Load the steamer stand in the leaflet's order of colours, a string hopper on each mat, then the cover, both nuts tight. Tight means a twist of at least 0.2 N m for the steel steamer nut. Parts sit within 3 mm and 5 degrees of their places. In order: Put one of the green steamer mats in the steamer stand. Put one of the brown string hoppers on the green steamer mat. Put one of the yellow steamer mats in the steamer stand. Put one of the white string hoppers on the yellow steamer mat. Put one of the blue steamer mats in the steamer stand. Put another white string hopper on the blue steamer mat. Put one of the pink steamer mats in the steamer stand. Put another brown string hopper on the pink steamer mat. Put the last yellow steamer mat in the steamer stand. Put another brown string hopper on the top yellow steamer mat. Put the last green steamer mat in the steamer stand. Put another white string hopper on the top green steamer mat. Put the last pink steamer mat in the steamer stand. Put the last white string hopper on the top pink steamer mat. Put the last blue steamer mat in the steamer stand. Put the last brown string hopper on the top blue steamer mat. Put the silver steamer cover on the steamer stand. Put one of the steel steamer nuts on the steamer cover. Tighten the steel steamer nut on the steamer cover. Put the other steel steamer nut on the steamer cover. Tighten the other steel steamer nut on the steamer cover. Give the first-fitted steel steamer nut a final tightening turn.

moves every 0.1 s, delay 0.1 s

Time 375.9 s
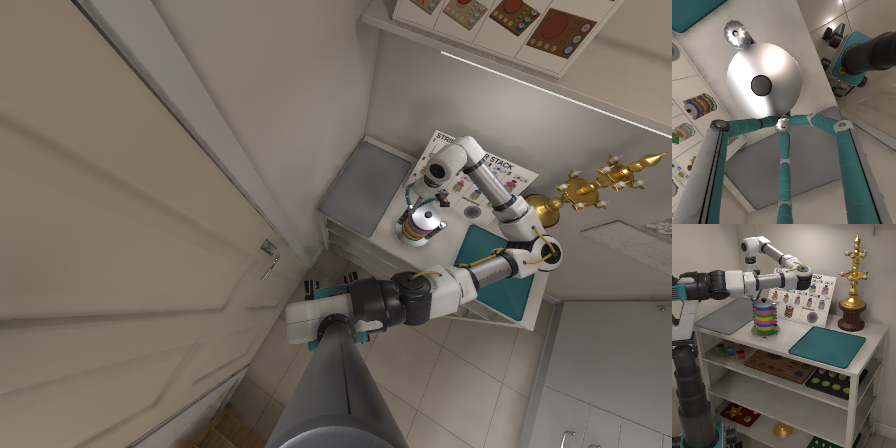C571 R573705338500600500400500498020t500483699i515507699m488510698e635657281

hold
hold
hold
hold
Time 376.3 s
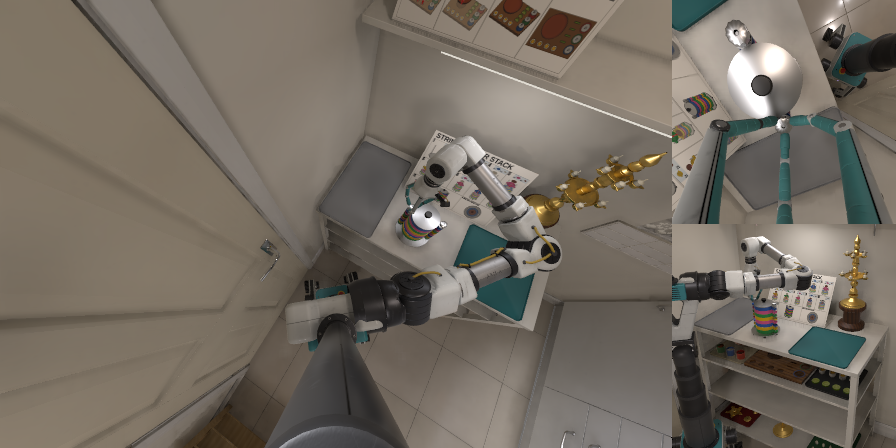C571 R573705338500600500400500495020t500483699i514508699m487509698e635657281

R499498499500507500500
R499498499500514500500
R499498499500519500500
R499498499500521500500
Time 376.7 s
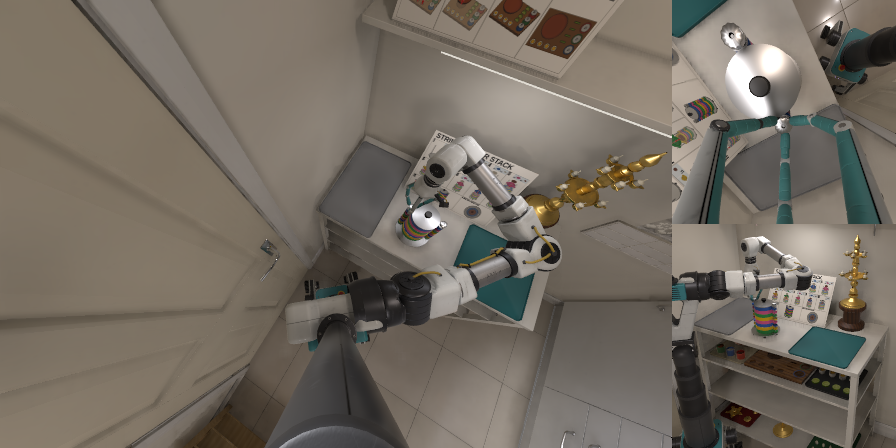C571 R573705338500600500400500503020t500483699i514508699m488510698e635657281

R499498498500522500500t501516494i479494492m509478493
R498499498500522500500t501515495i477493492m515496496
R496499499501522500500t501512496i480492492m505513502
R496499501501521500500t501508498i486490494m501518504
